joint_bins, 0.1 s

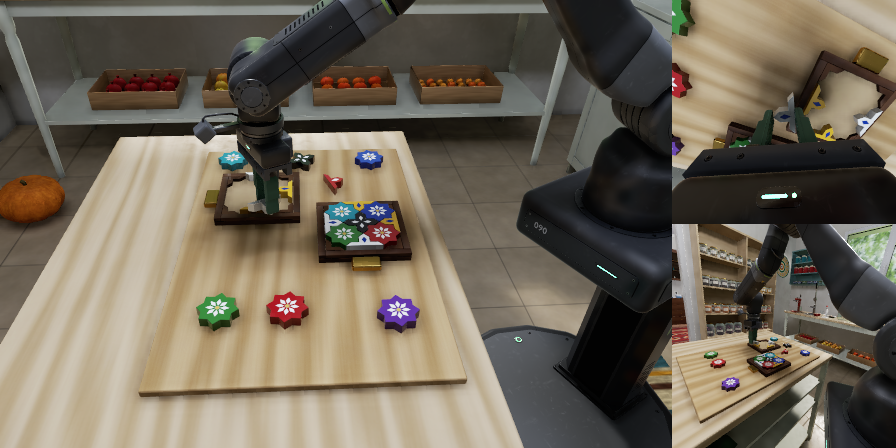R joints 27 55 70 0 55 -26, 569 -333 81, 0 1 -100, -2 -100 -1, 30. Torso joints 466. Base. Camera 839 334 566, -42 -68 -60, -86 51 1

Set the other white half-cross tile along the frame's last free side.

134 133 116 130 135 86 0 128 128 128 128
